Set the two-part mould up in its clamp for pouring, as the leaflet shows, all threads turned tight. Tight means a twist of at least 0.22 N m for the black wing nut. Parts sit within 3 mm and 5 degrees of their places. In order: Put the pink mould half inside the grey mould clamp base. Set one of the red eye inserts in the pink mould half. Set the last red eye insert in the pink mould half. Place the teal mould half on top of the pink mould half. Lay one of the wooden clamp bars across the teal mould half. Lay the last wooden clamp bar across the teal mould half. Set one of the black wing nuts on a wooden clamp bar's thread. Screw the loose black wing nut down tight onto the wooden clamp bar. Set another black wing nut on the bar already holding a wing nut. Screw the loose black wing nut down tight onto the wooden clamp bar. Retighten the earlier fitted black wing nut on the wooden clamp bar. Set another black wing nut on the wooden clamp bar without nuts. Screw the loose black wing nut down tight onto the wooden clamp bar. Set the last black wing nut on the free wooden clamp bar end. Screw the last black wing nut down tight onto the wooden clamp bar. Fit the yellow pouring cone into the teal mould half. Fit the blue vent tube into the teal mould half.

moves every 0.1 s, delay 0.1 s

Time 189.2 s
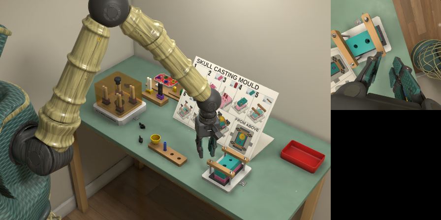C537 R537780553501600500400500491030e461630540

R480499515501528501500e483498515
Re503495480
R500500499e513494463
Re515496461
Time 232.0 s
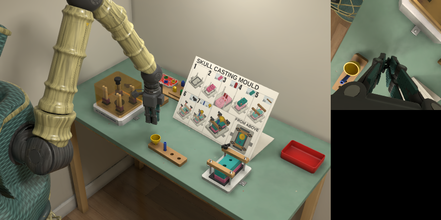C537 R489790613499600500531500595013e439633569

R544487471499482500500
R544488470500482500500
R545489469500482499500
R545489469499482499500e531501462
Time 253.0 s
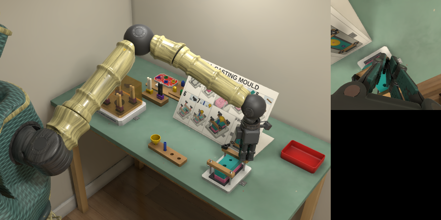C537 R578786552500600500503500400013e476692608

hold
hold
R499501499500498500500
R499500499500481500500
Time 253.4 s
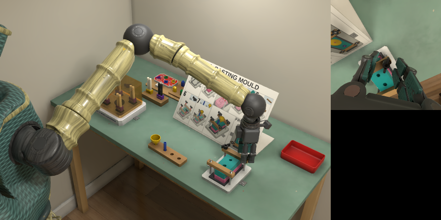C537 R578786552500600500503500400046e476692608

R499499500500460500500
R499498500500448499500e501478485
R499499500500446499500
R500500501499445499500
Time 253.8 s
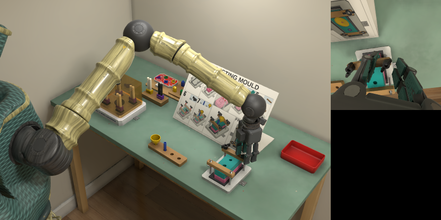C537 R577786552500600500550500413046e477685603

R500499500499444500500e503474479
R499498500500443500500
R499499500500443500500e504473474
R499499500500442499500
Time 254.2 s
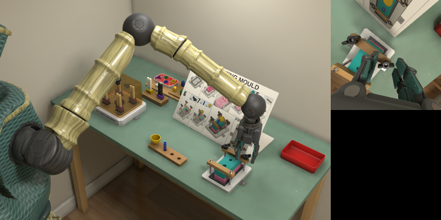C537 R577786552500600500598500478046e478674594

R500499500500441500500e505474468
R500498500500440500500
R500499500500440500500
R499499500500440499500e507476461
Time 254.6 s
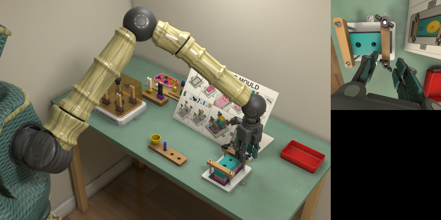C537 R577786552500600500579500561046e480663580

R499499500500440499500
R499499501499440500500
R499499500500440500500
R499499500500440500500
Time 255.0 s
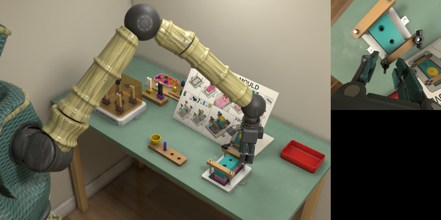C537 R577786553500600500501500600046e483653562

R499499500500440499500
R500499501500440499500e510493454
R500499501500440500500
R500499500500440500500
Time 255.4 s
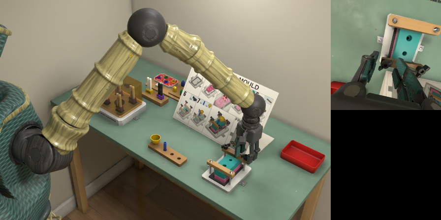C537 R577786553500600500423500563046e488648541

R499499499500440500500
R499500499500440500500
R499500500500440499500
R499500501500440499500e512510455
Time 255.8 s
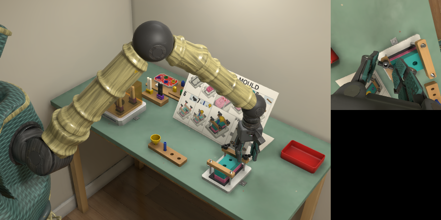C537 R577786553500600500402500479046e493649520

R499499500500440500500
R499499500499441500500
R500500500500441500500
R500500500500448500460
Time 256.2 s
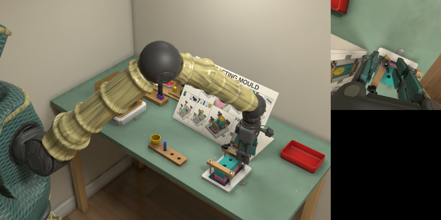C537 R577786553500600500456500410046e498654500

R499500500500469500460
R499499500500490500460
R498498502
hold
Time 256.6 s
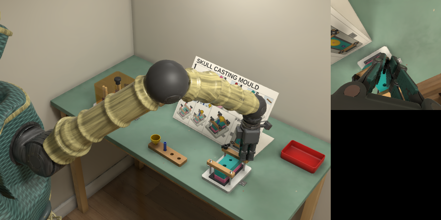C537 R578787553499600500504500400013e501660489

hold
R498498501500508500500
R498498501500529500500
R498498502500549500500
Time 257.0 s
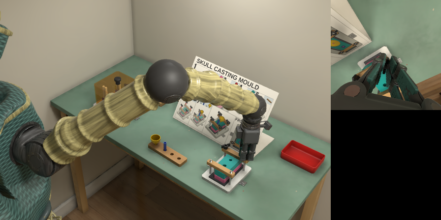C537 R578787553500600500500500400013e501659490

R498498502500558500500
R498498502499559500500
R498498502499559500500
R498498502499558500500
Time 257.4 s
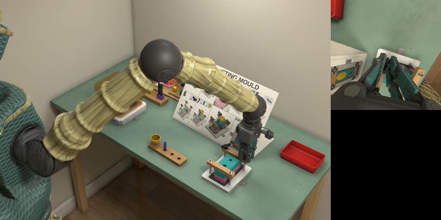C537 R577787553500600501429500429013e496651507

R499498502500558500500
R499498502500559500500
R499498502500559500500e489499552
R499498502500559500500
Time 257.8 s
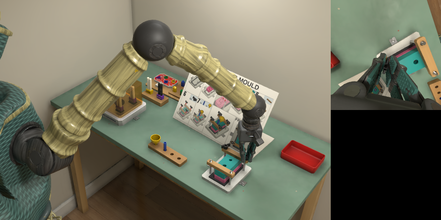C537 R577787553500600500400500508013e491648526

R499499502500558500500
R499499502500558501500
R499499502500559501500
R499499502500559501500e489513552
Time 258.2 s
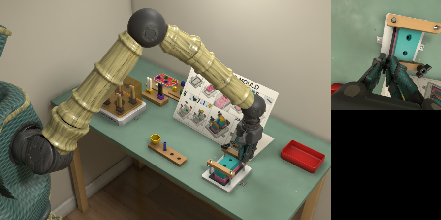C537 R577787552500600500441500581013e487649546

R499499501500559500500
R499499501499559500500
R499499501499559501500
R499499501500558501500
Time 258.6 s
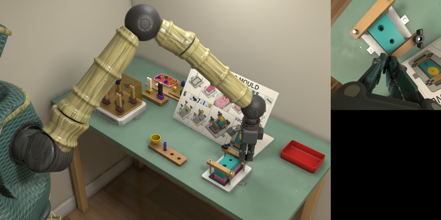C537 R577787552500600500525500597013e483655567

R499499501500558500500e492527543
R499499501500558500500
R499500501500558501500
R499500500500558501500e495530535
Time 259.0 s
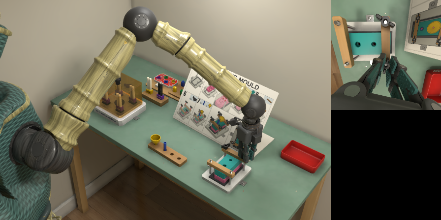C537 R577787552500600501590500544013e479665584

R499500500500559501500
R499500500499558501500
R499500500499557501500e497530526
R499500500500556501500
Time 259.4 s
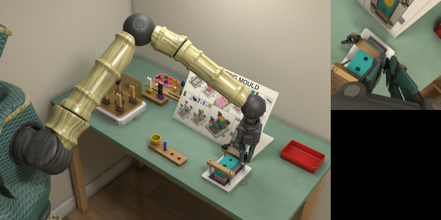C537 R578786552500600501592500460013e478677597

R499500500500556500500e498528521
R499500500500552500500
R499500500500533500500
hold
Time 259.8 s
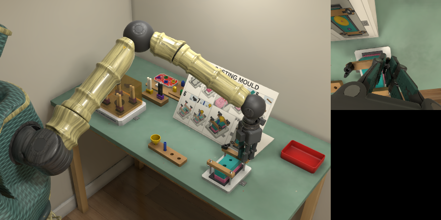C537 R578786552500600500534500406013e477688605

R499500500500502501500
hold
hold
R499500500500500500533
